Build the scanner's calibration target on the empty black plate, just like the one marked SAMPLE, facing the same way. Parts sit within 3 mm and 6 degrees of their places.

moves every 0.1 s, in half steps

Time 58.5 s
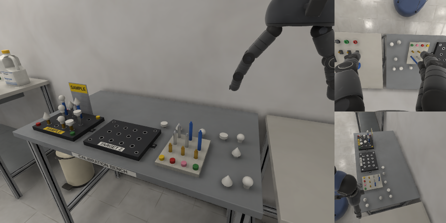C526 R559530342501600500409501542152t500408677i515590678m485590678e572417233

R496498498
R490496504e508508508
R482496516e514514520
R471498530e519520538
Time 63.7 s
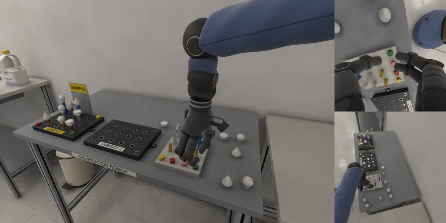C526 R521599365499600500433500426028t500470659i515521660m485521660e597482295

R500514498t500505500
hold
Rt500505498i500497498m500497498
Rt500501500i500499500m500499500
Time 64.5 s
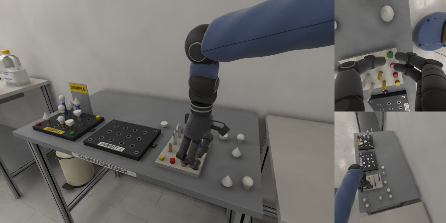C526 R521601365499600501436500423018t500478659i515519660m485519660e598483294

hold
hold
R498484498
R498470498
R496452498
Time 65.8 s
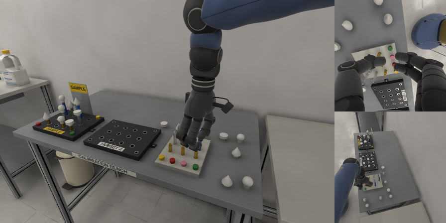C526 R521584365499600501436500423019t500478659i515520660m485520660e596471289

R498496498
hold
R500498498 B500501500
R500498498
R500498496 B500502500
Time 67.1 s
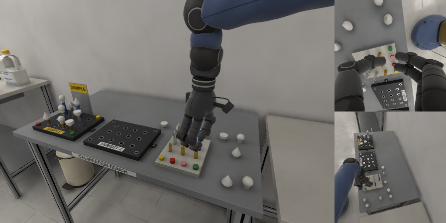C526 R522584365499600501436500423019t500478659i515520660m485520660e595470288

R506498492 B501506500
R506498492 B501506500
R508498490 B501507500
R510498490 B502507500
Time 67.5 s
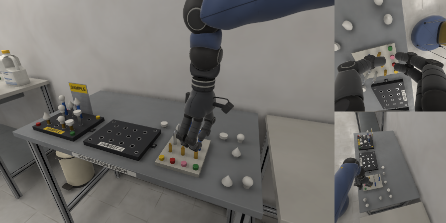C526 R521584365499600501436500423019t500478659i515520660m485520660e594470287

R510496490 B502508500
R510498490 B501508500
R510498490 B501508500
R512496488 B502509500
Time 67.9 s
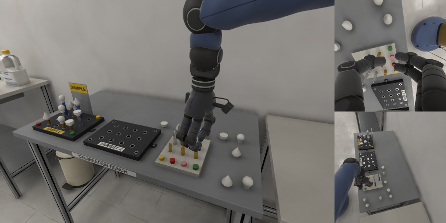C526 R521584365499600501436500423019t500478659i515520660m485520660e592471286

R514496488 B502509500
R514498490 B501510500
R514498488e514512484 B502510500
R512496486e516512482 B502510500
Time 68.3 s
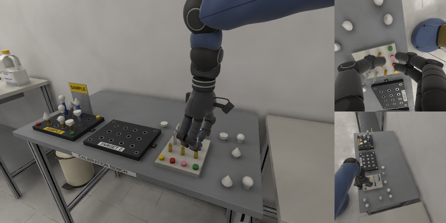C526 R522584365499600501436500423019t500478659i515520660m485520660e591471285

R516498486e514510480 B502511500
R516498486 B502512500
R514496486 B502511500
R516496486 B502512500
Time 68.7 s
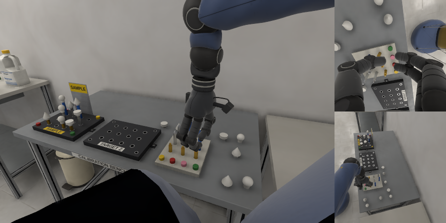C526 R522584365499600501436500423019t500478659i515520660m485520660e590472283

R518498484 B502512501
R518498484 B502512500
R518498484 B502513500
R520498484e514514476 B502514500
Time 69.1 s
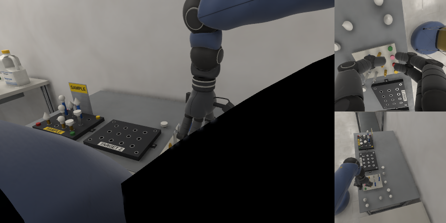C526 R522584365499600501436500423019t500478659i515520660m485520660e587472281

R518496484e514514476 B502513500
R518498484e514512474 B503513500
R522498482e512510474 B503514500
R522498482e515510470 B502515500
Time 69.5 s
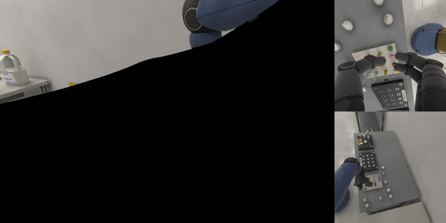C526 R522584365499600501436500423019t500478659i515520660m485520660e585474279

R520496482e512510472 B502515500
R520496482e512510472 B503515500
R522496482e512510472 B503515500
R522498482e512512472 B503515500
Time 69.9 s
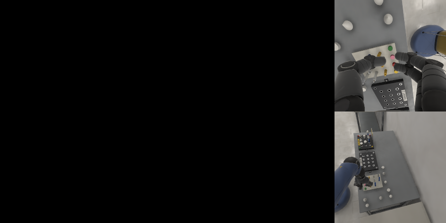C526 R521583365499600501436500423019t500478659i515520660m485520660e582476277

R522498480e513512470 B503515500
R524498480e513512468 B502516500
R524498480e511512470 B502516501
R522496480e511512470 B503516500
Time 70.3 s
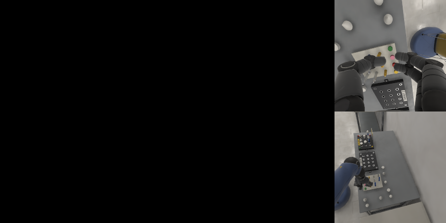C526 R521584365499600501436500423019t500478659i515520660m485520660e578477274

R522496482e511512470 B503516500
R524498482e513514468 B503516500
R526498480e511514468 B503517500
R526496480e511514468 B503517500
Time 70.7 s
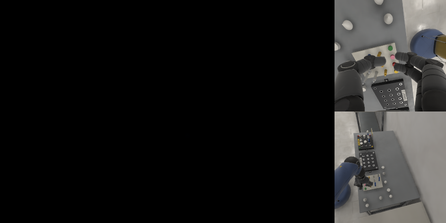C526 R521584365499600501436500423019t500478659i515520660m485520660e575479272

R524496480 B503517500
R524498480 B503517500
R524498480 B503517500
R526496480 B503517500
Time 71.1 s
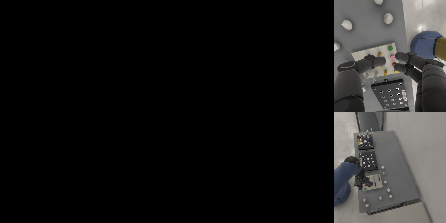C526 R521584365499600501436499423019t500478659i515520660m485520660e570481269

R526496478 B503517500
R526498478500500498500 B503517500
R526498480e509522470 B503517500
R526496480 B503518500
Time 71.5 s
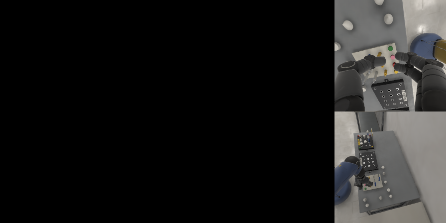C526 R522584365499600501436500423019t500478659i515520660m485520660e565484267

R524498480 B503518500
R524496478 B503517500
R526496478 B503517501
R526498480 B503517501
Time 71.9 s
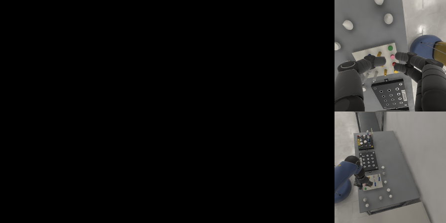C526 R521583365499600501436500423019t500478659i515520660m485520660e560487264

R526498480 B503518500
R526496480e501502470 B503518500
R524496480e499496470 B503517500
R524496478e501504468 B503517500
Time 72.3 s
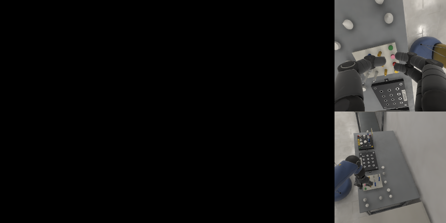C526 R521584366499600501436500423019t500478659i515520660m485520660e553487262

R526498478e501506470 B503517500
R526498480e498502472 B503517500
R524498480e498502474 B503517500
R524496480e498504472 B503517500
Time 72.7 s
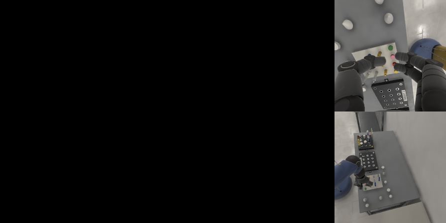C526 R521584365499600501436500423019t500478659i515520660m485520660e547487261

R524496480e498504474 B503517500
R524496480e498504474 B503516500
R524496482e498502476 B503516500
R526498480e498504476 B503517500
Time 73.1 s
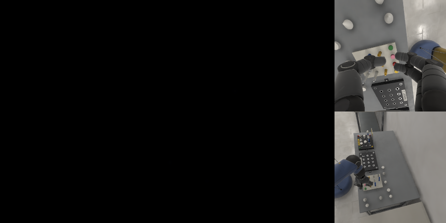C526 R521584366499600501436500423019t500478659i515520660m485520660e540487259

R522498482e498504476 B503516500
R522496482e498504478 B503516500
R524496480e498504476 B503516500
R522496480e496500478 B503515500
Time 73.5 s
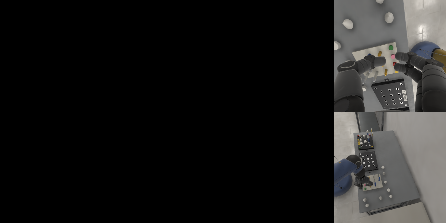C526 R521584366499600501436500423019t500478659i515520660m485520660e533487258

R522498482e496500480 B503515500
R522498482e498504482 B502515500
R520496484e498504482 B502515500
R520496482e498504482 B503515500
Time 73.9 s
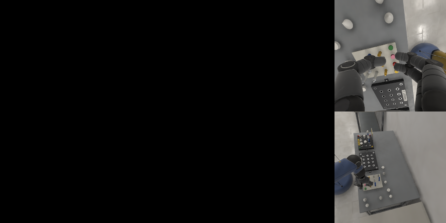C526 R521584366499600501436500423019t500478659i515520660m485520660e527487258

R520498482e498506482 B503514500
R520496484e496500484 B502514500
R520498484e496500486 B502514500
R520496484e498504486 B503514500
